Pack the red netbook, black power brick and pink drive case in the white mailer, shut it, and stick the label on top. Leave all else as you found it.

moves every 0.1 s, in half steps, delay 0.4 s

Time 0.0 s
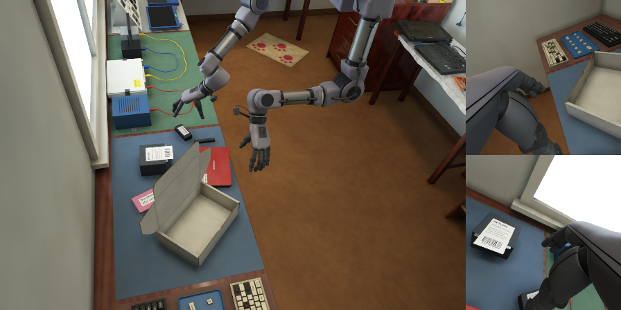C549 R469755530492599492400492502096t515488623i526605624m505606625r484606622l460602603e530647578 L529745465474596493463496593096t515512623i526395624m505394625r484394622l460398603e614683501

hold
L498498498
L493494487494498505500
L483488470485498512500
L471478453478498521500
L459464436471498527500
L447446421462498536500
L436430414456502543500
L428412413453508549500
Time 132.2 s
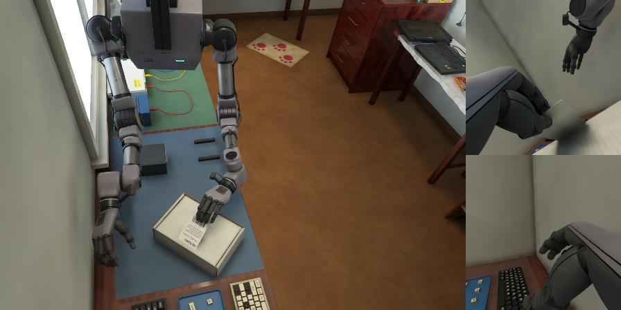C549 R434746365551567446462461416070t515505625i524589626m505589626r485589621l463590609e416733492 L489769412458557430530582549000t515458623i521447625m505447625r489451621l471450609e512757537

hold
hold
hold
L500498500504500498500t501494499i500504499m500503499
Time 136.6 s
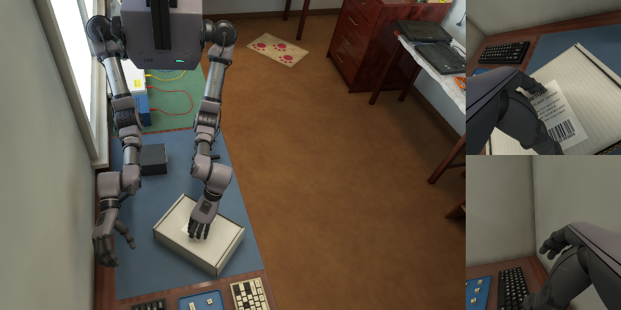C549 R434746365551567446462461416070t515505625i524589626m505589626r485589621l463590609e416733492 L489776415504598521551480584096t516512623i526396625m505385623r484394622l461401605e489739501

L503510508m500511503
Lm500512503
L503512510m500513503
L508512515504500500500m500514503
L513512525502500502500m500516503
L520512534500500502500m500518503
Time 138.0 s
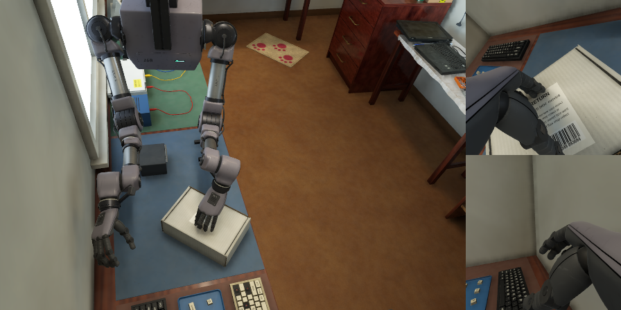C549 R434746365551567446462461416070t515505625i524589626m505589626r485589621l463590609e416733492 L496777425501599516551486585096t516512623i526396625m505395625r484394622l461401605e494747511

L506510534m500500501
L495510529m500498500
L487510528m500499500
L479510524m500500501
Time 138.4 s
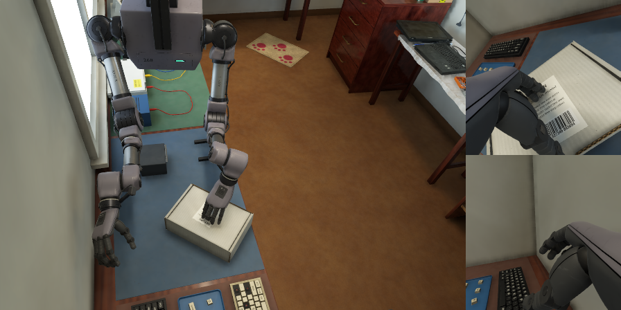C549 R434746365551567446462461416070t515505625i524589626m505589626r485589621l463590609e416733492 L501777432500599515552487585096t516512623i526396625m505404626r484394622l461400604e498751518

L473508515m500501501
L470508503
L467510494m500500501
L464508482m500496500
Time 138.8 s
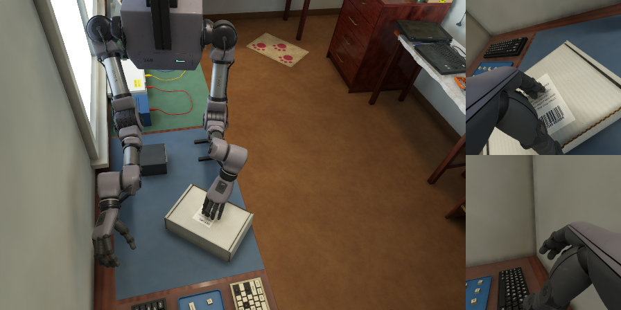C549 R434746365551567446462461416070t515505625i524589626m505589626r485589621l463590609e416733492 L499777436500599515551487585096t516512623i526396625m505396625r484394622l461400604e496752522

L462508470504502500500m500491499
L463506460506502499500m500485499
L467506455m500484499
L471506455m500483499
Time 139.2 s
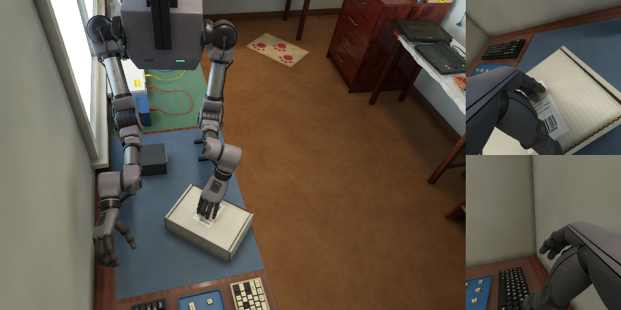C549 R435746365551567446461461416070t515505625i524589626m505589626r485589621l463590609e416733492 L494777434500599515551487585096t516512623i526396625m505406626r484394622l461400604e490751520

L473508457504500498500m500485498
L476508462m500485498
L481510472504502500500m500484497
L488510483m500486498
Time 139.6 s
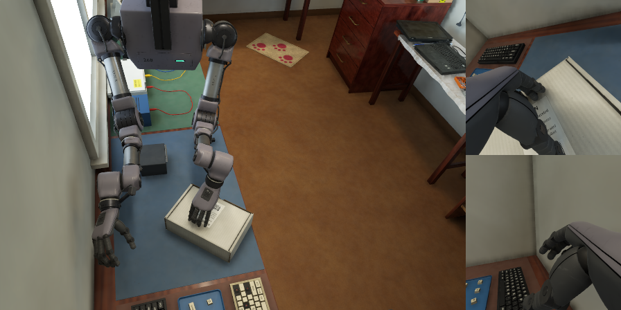C549 R434746365551567446461461416070t515505625i524589626m505589626r485589621l463590609e416733492 L487776425501599517551485585096t516512623i526396625m505400626r484394622l461400604e486745512

L495504492m500499500
L500500496m500508501
Lm500509501
L500500500m500506501
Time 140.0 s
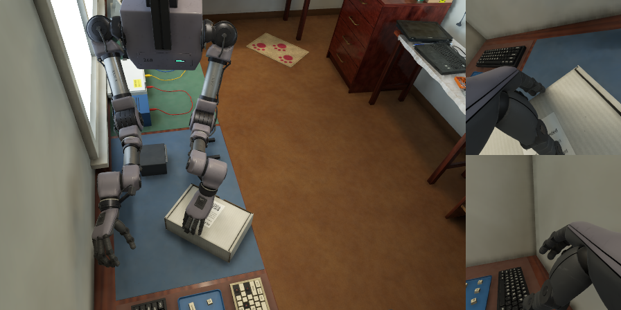C549 R434746365551567446461461416070t515505625i524589626m505589626r485589621l463590609e416733492 L483777419502598519552483584096t516512623i526396625m505384623r484394622l461400604e484741506

hold
L500498500
L500488500m500501500
L502480504
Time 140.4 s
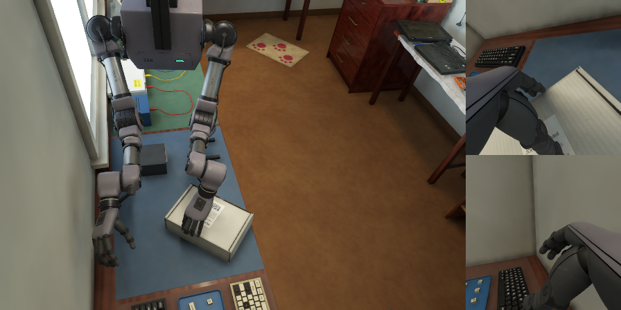C549 R434746365551567446462461416070t515505625i524589626m505589626r485589621l463590609e416733492 L483777418502598519552483584096t516512623i526396625m505393625r484394622l461399604e484741505

L518480518502498500500
L538486538504498498500
L566490567504498498500
L582494588504498498500
L582500592
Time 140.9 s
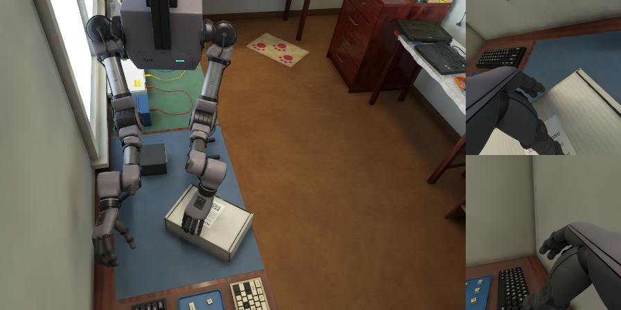C549 R434746365551567446462461416070t515505625i524589626m505589626r485589621l463590609e416733492 L484774419502598519551483584096t516512623i526396625m505394625r484394622l461399604e485741506

L569502581504500500500
L556504566
L544506555
L526512533
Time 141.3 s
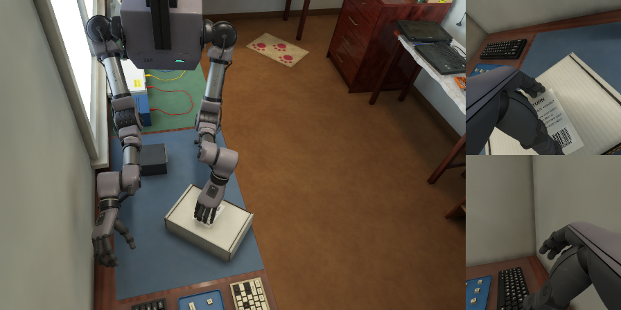C549 R434746365551567446462461416070t515505625i524589626m505589626r485589621l463590609e416733492 L498772434503598521550480585096t516512623i526396625m505394625r484394622l461399604e495750517

L511514513
L502516502
L500516500
L498512496
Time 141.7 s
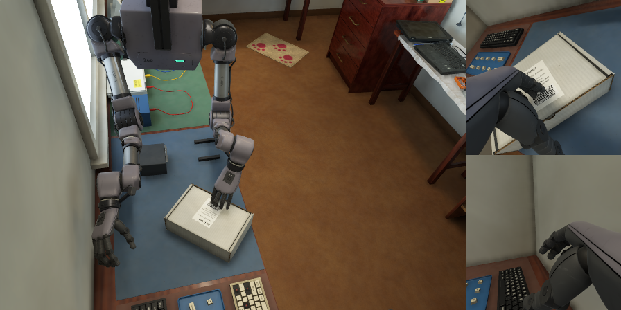C549 R434746365551567446462461416070t515505625i524589626m505589626r485589621l463590609e416733492 L510773448503597522550479584096t516512623i526396625m505394625r484394622l461399604e505754527

L495506490
L490506481
L485504470m500495500
L477504458m500493500
